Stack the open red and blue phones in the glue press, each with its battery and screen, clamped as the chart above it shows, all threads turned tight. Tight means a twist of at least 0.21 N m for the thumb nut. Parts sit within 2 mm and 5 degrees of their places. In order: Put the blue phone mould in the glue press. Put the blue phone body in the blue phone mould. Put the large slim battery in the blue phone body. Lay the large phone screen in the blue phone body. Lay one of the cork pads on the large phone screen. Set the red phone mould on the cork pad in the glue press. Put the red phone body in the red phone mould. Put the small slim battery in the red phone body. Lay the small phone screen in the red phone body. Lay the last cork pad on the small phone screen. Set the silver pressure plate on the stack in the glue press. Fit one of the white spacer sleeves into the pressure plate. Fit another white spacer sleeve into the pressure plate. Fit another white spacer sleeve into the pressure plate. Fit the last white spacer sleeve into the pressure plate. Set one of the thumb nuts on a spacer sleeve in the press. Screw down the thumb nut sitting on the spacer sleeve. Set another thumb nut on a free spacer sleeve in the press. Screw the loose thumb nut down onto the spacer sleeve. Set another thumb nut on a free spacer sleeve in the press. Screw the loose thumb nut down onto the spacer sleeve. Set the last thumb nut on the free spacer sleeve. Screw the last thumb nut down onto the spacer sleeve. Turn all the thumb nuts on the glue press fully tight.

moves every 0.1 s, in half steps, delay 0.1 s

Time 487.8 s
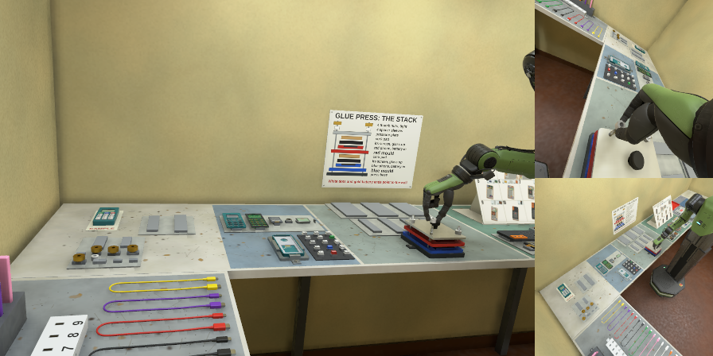C513 R632590540498600500401498514005t515533624i515561625m506544564r490543557e730542553

hold
hold
hold
hold
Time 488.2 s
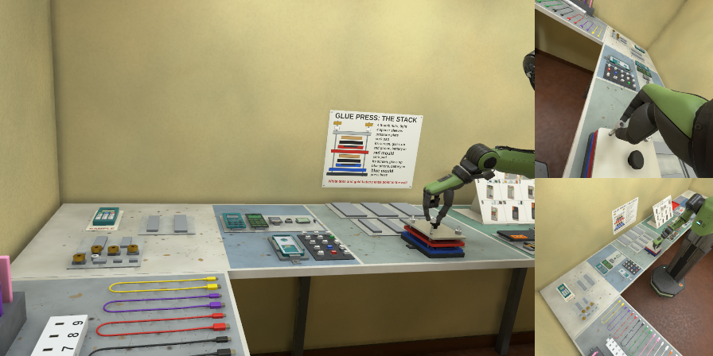C513 R632590541498600500401498514005t515533624i515561625m506544564r490543557e730542553

R503500501 B500500500
R506500499
R504506500
R502512499500498500500
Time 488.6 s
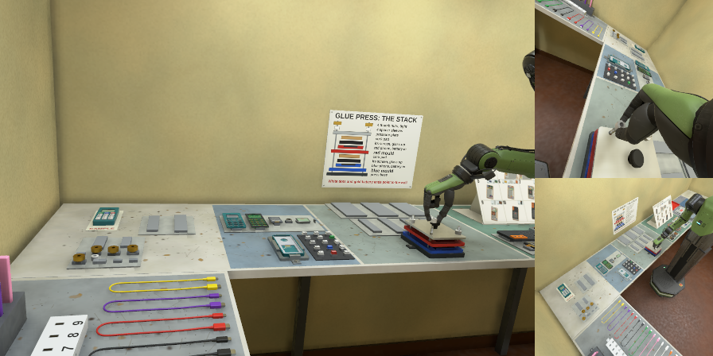C513 R633591541498600500401498514005t515533624i515561625m506544564r490543557e731541553

R500512500
hold
hold
hold
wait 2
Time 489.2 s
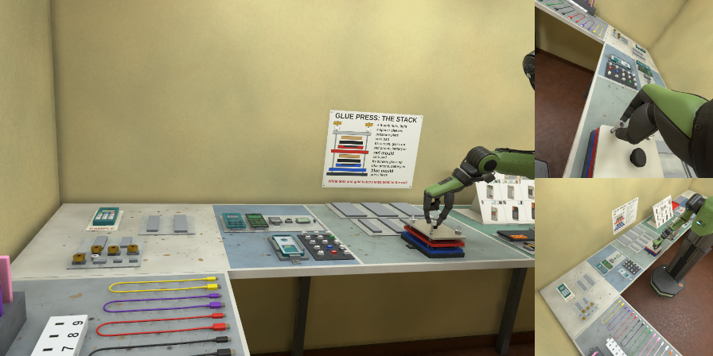C513 R633592541498600500401498514005t515533624i515561625m506544564r490543557e731541553

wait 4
R497500499
hold
hold
R500504500
R500508500
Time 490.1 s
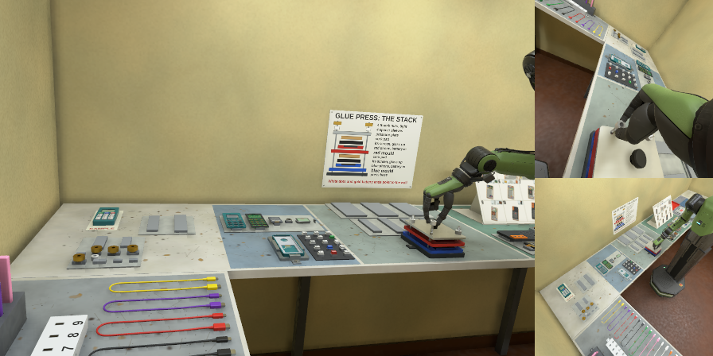C513 R633592541498600500401498514005t515533624i515561625m506544564r490543557e730542553

R500512500
R500512500
hold
hold
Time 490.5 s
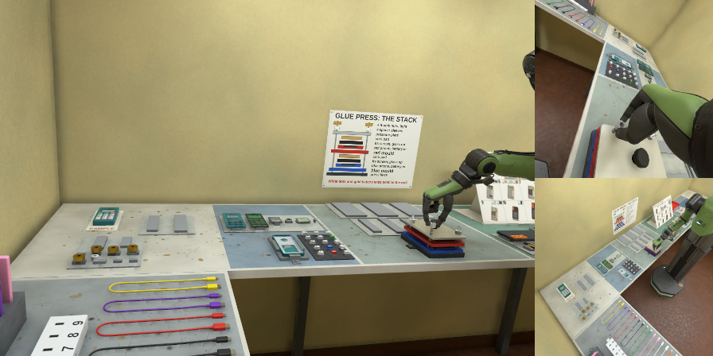C513 R633595541498600500401498514005t515533624i515561625m506544564r490543557e730542552

R500500500
hold
R500502500
R500510500
R500520500
R500526500500498500500
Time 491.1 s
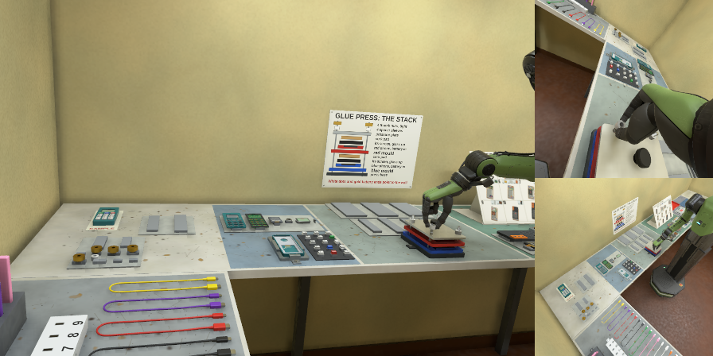C513 R633597541498600500401498513005t515533624i515561625m506544564r490543557e730542551

R500522500t502508498
R500514500
R500504500t502506499i501495499
Rt500502500i500498500
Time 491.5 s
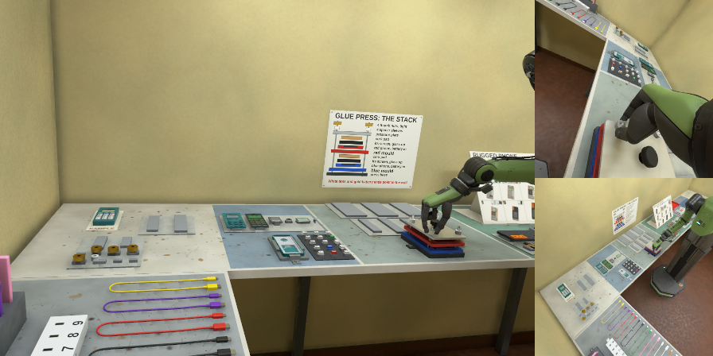C513 R633600541498600500401498513005t516533625i516561625m506544564r490543557e730543550

Rt499499500i500501500
Rt499498500i500502500
Rt499497499i499503499
Rt500497500i500503500
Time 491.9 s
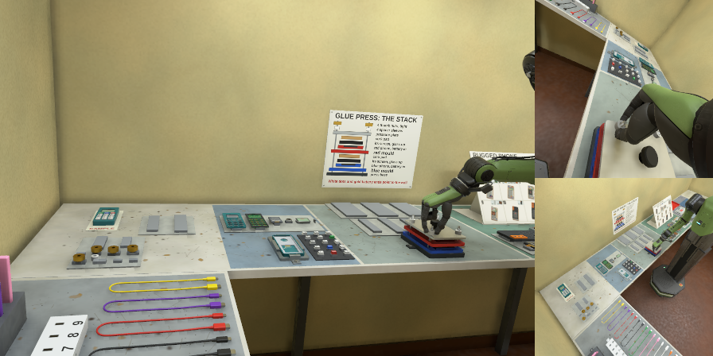C513 R633600541498600500401498513008t515531625i515563626m506544564r490543557e730543550

Rt500497500m500500502r500499502
Rt500498500i500501500m500498504r500499505
Rm500498505r500498506
Rm500498504r500499505
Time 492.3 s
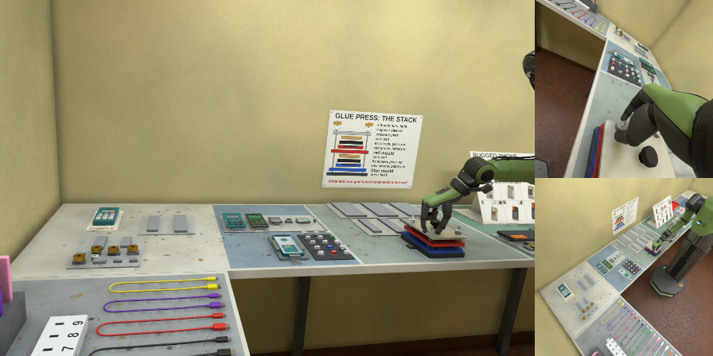C513 R633600541498600500401498513011t515528624i515565625m506543568r490541561e730543550

Rm500500502r500499504
Rm500500502
Rm500500502
R500496500m500500502r500500501
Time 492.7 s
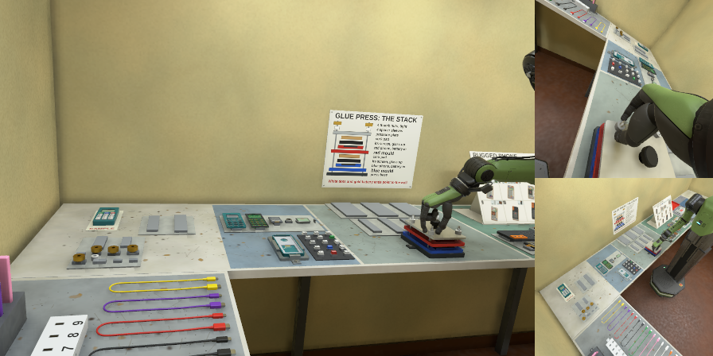C513 R633600541498600500401498513011t515528624i515565625m506542571r490540565e730543550

R500478500m500500502
R500460500500502500500m500501502
R499456498
R499462498500502500500
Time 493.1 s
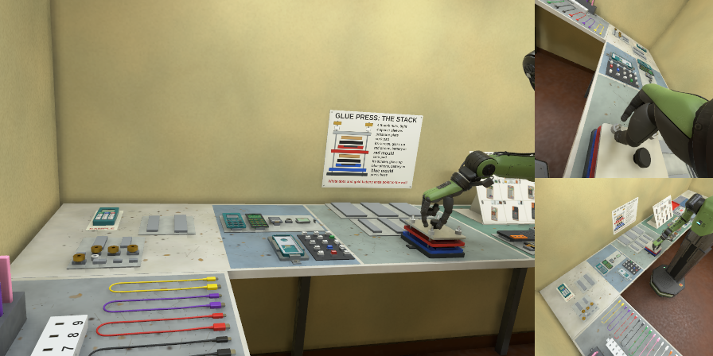C513 R633593541498600500401498514011t515528624i515565625m506542573r490540566e730542552

R500476500m500501501
Rm500501501
Rm500501501
hold
hold
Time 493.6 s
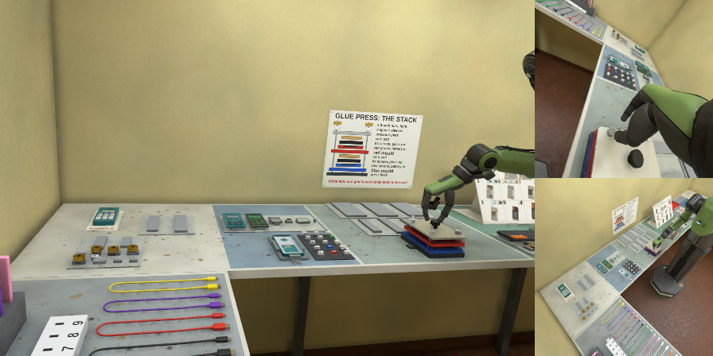C513 R633590541498600500401498514011t515528624i515565625m506543574r490540566e730541554

B504500501
B511500503
B519500505
B526500507
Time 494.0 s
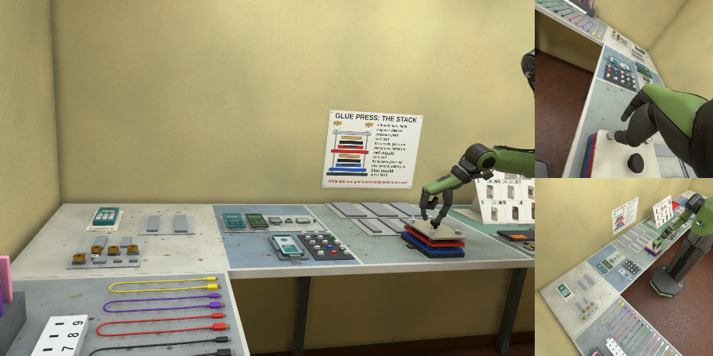C513 R629590540497600500401497513012t515528624i515565625m506543574r490540566e726541554

B534500508
B541500510
B547500512
B552501515
